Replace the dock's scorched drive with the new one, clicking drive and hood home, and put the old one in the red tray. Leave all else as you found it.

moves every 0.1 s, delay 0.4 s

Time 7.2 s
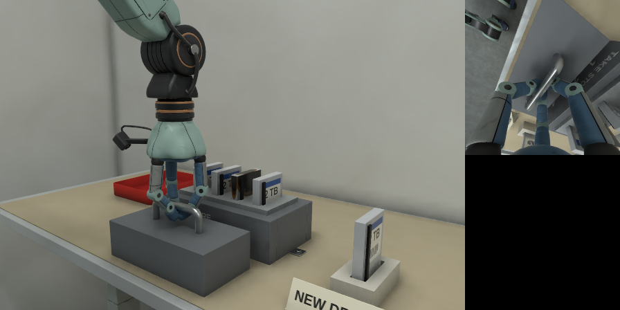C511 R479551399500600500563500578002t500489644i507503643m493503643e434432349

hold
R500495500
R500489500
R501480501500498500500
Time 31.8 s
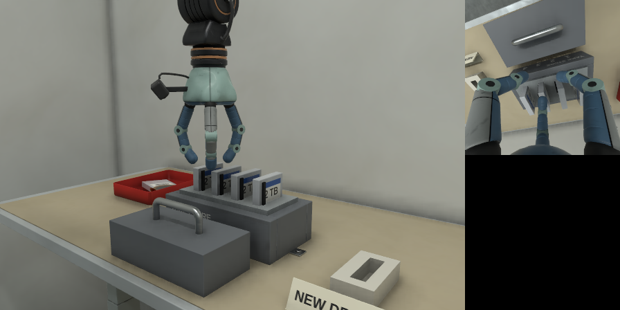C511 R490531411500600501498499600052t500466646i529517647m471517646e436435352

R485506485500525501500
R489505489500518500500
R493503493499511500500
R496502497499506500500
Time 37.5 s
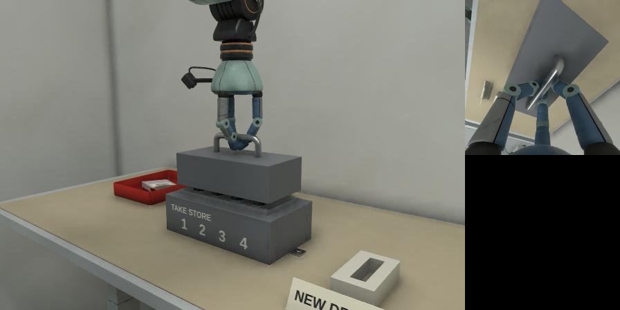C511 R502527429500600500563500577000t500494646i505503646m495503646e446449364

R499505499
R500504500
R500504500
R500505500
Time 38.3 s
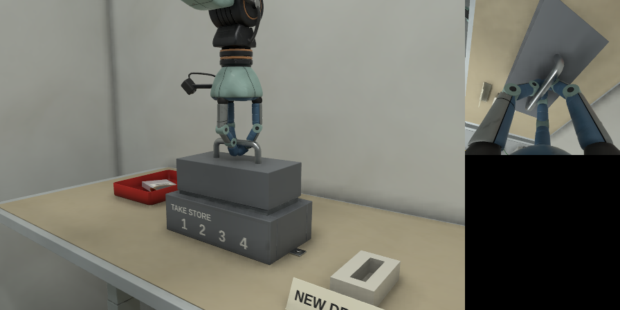C511 R502530428500600500563500577000t500494646i505503646m495503646e446449364

R500510499
R500508500
Ri468481469
hold
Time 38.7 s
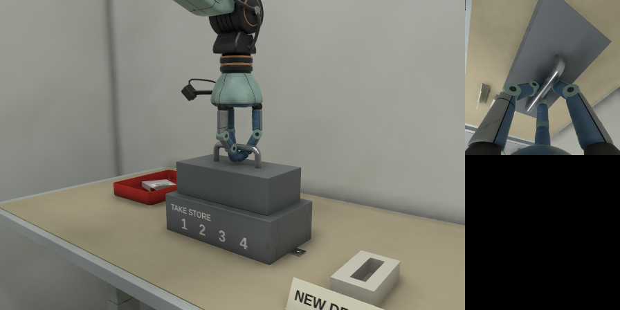C511 R502533428500600500563500577000t500494646i505503646m495503646e446450364

hold
R500500500
R500495500
R500493500
R500495500
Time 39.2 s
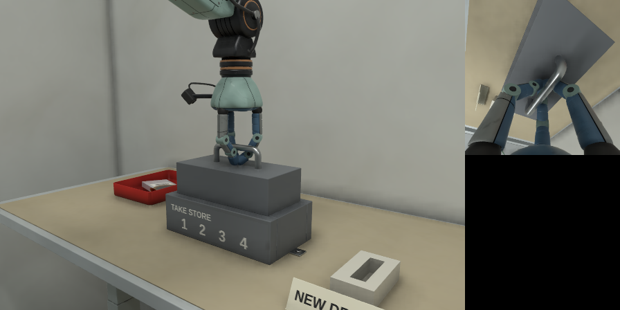C511 R502534428500600500563500577000t500495645i504503646m495503646e446450365

R500497500
hold
hold
R500500500t500526481i469481469m531482470
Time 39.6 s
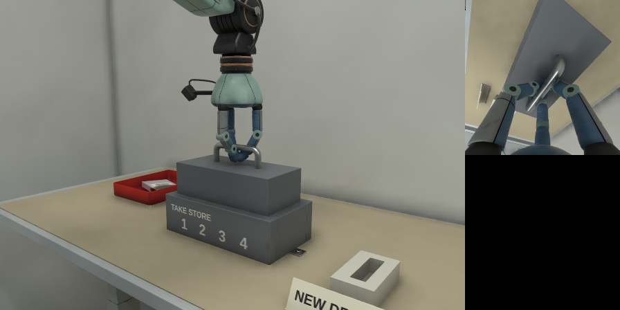C511 R502532428500600500563500577000t500495646i505503646m495503646e446450364

R500502500t500514489i480488481m520488482
Rt500490498i504502496m496502496
R499500500t500475501i523513501m478513501
Ri526515502m475515502
R500498500t500481502i520512503m480512503
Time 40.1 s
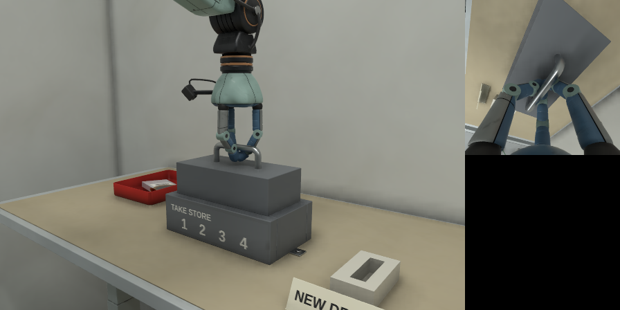C511 R502532428500600500563500577000t500494646i505503646m495503646e446450364

R500497500i509505501m491505501
R500494500t500496500
R500484499
R500473499
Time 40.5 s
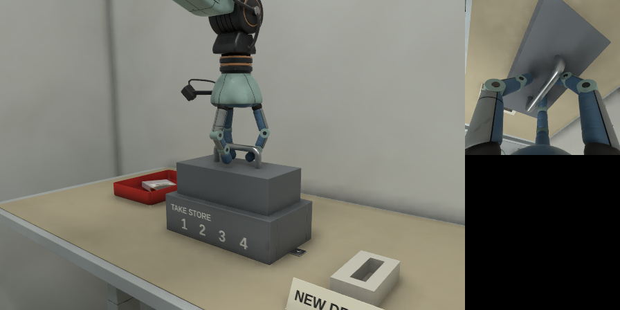C511 R502532428500600500563500577042t500471646i525514646m475514646e446450364

R497463496
R492458491
R489458487
R487462485
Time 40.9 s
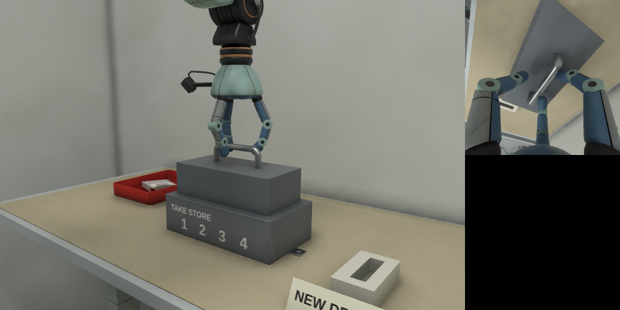C511 R502527428500600500563500577053t500465646i530517647m470517646e446449364

R489472487
R492483491
R497492496
hold
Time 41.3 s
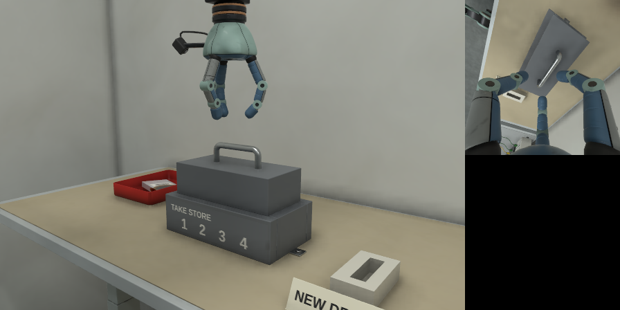C511 R499509424500600500563500577053t500465646i530517647m470517646e442442359

hold
hold
R499500500
hold
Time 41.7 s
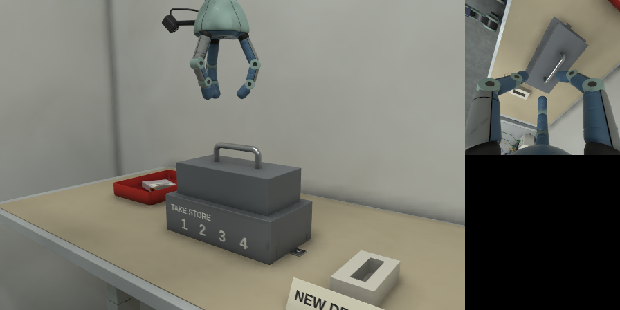C511 R496503421500600500563500578053t500465646i530517647m470517646e438438355

hold
hold
hold
hold
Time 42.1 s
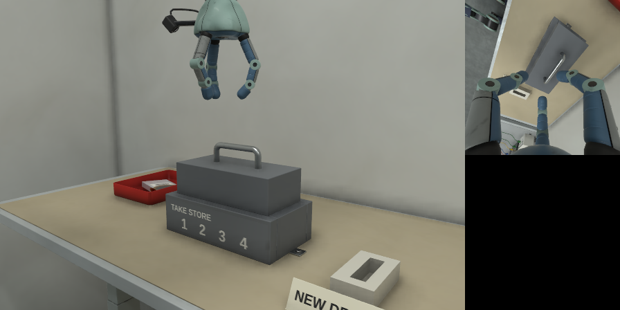C511 R496503421500600500563500577053t500465646i530517647m470517646e438438355

hold
hold
hold
hold
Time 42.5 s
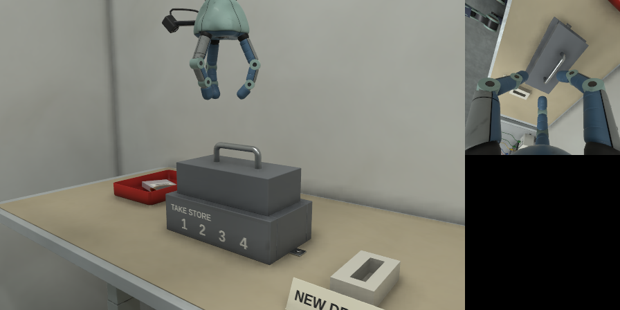C511 R496503421500600500563500577053t500465646i530517647m470517646e438438355

done
